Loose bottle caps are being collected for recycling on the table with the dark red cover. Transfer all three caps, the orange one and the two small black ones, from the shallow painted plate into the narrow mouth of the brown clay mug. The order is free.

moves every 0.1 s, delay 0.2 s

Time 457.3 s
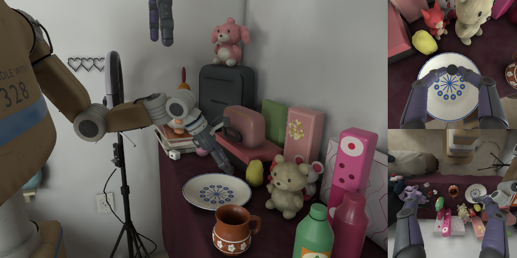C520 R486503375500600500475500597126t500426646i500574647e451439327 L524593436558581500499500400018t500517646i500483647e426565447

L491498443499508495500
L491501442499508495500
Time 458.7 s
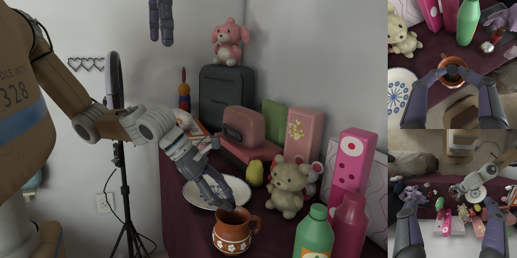C520 R486503374500600500475500597126t500426646i500574647e451439327 L519592388566573485478500403018t500517646i500483647e429563441

L502511500
L500509500
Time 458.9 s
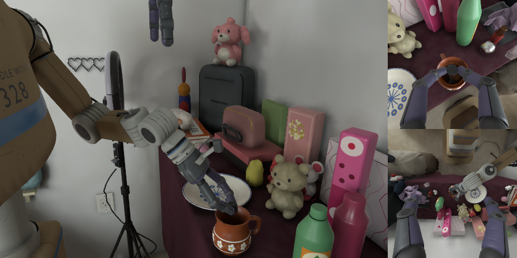C520 R486503374500600500475500597126t500426646i500574647e451439327 L520595388567573485478500403018t500517646i500483647e429563440

L499506500t500493498i500510497
Lt500498499i500504499
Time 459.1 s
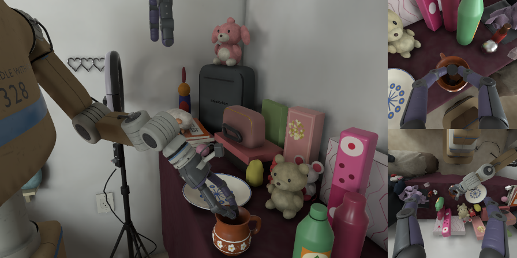C520 R486503374500600500475500597126t500426646i500574647e451439327 L520597388567573485478500403018t500517646i500483647e429563441

Lt500501500i500499500
Lt500503500i500497500
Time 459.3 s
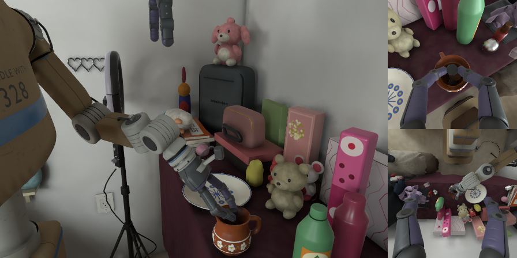C520 R486503374500600500475500597126t500426646i500574647e451439327 L520598388567573485478500403018t500518646i500482647e429563441

Lt500504500i500496500
hold
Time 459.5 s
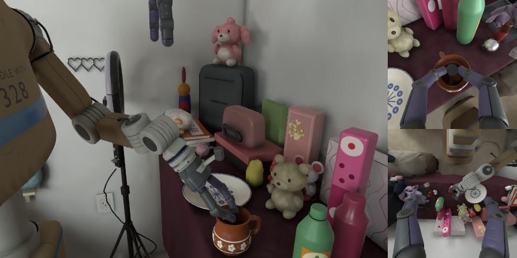C520 R486503374500600500475500597126t500426646i500574647e451439327 L520598388567573485478500403022t500519646i500481647e429563441

Li500497500
hold
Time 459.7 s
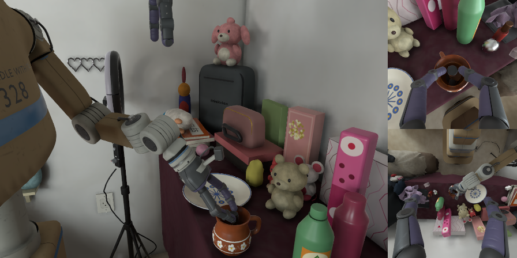C520 R486503374500600500475500597126t500426646i500574647e451439327 L520598388567573485478500403026t500522646i500479647e429563441

hold
hold
L498492500500500499500
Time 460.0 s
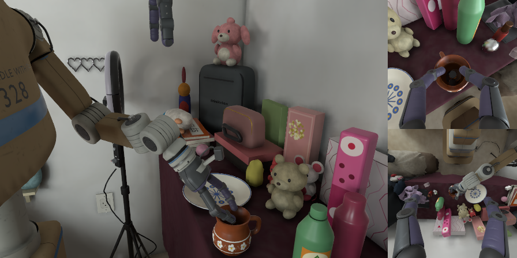C520 R486503374500600500475500597126t500426646i500574647e451439327 L520598388567573485478500403028t500522646i500477647e429563441

L497483501499500496500t500506500i500495500
L495471505498500493500t500518500i500483500
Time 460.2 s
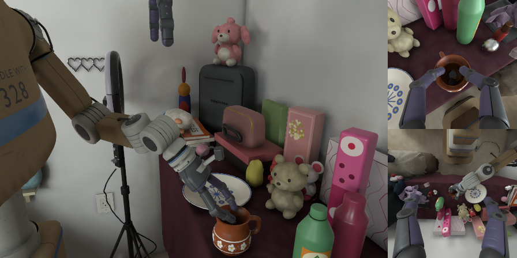C520 R486503374500600500475500597126t500426646i500574647e451439327 L520597388567572485478500403028t500522646i500477647e429563441

L491463509498500490500t500529500i500472500
L488463514498500490500t500536500i500464500e497500528
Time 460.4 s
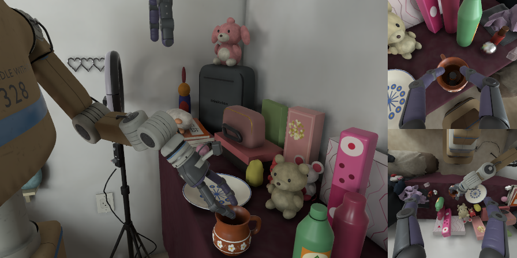C520 R486503374500600500475500597126t500426646i500574647e451439327 L519591389570569484478500403039t500528646i500473647e428563443

L487470516498500491500t500537500i500465500
L490481512499500494500i500473499
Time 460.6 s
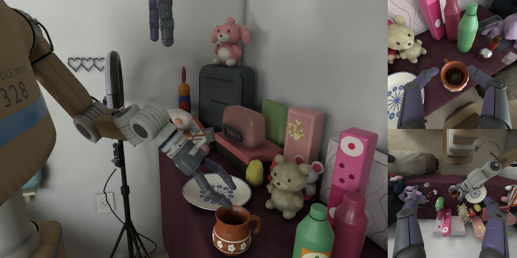C520 R486503374500600500475500597126t500426646i500574647e451439327 L517583392575563483478500403080t500550647i500453648e427564449

L492489508499500496500t500512499
L495494504t500503499
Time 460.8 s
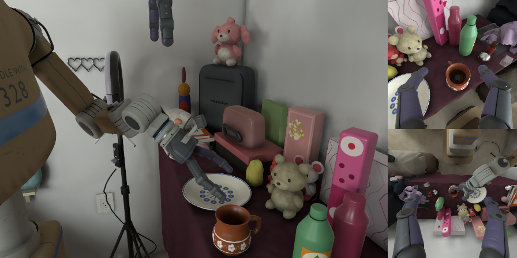C520 R486503375500600500475500597126t500426646i500574647e451439327 L515579395578559482477500403123t500572647i500432648e427563454

hold
hold
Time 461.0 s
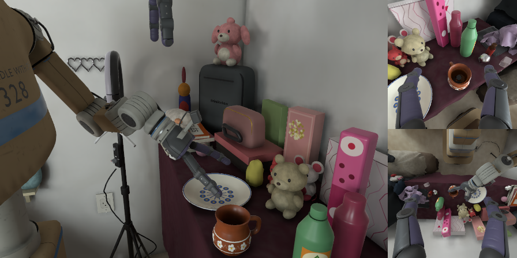C520 R486503375500600500475500597126t500426646i500574647e451439327 L514578396579558481477500403126t500574646i500426647e426563456

hold
hold
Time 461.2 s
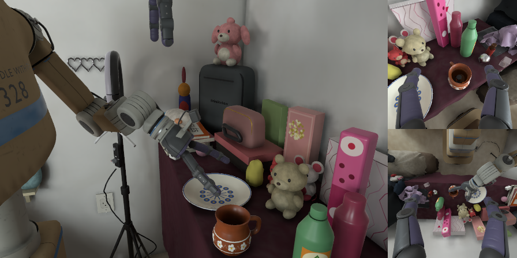C520 R486503375500600500475500597126t500426646i500574647e451439327 L514578396579558482477500403126t500575646i500426647e426563456

hold
hold
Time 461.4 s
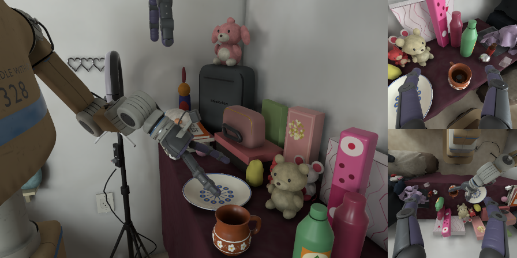C520 R486503375500600500475500597126t500426646i500574647e451439327 L514578396579558482477500403126t500575646i500426647e426563456

hold
hold
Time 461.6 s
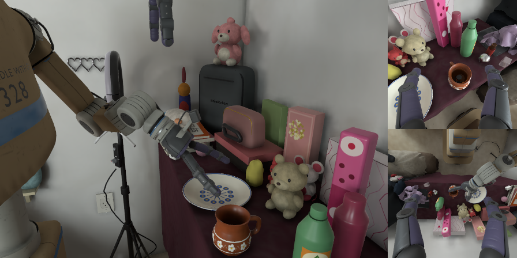C520 R486503375500600500475500597126t500426646i500574647e451439327 L514578396579558482477500403126t500575646i500426647e426563456

hold
hold
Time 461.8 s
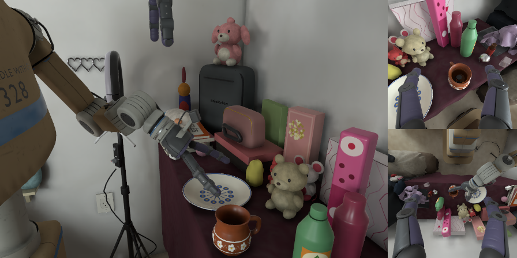C520 R486503375500600500475500597126t500426646i500574647e451439327 L514578396579558482477500403126t500575646i500426647e426563456

L499499499
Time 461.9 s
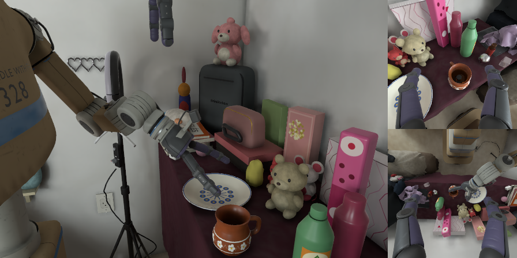C520 R486503375500600500475500597126t500426646i500574647e451439327 L514578396579558482477500403126t500575646i500426647e426563456

done
